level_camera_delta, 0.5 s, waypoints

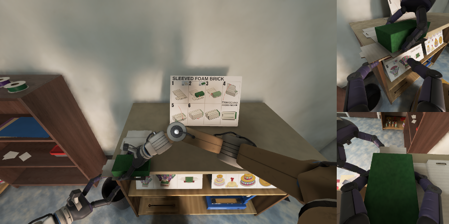R -195 533 290, -71 70 -1, -1 0 100, 87, tips 0 -52 146, 0 51 146. L -242 557 230, 55 31 78, 82 0 -58, 66, tips 0 41 146, 0 -41 147. Base. Camera 550, 0 62 79, 100 0 0

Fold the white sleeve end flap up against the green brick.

R499506500499500499501t500500500i500501500 L502475501500502500499i500501500 B500500500
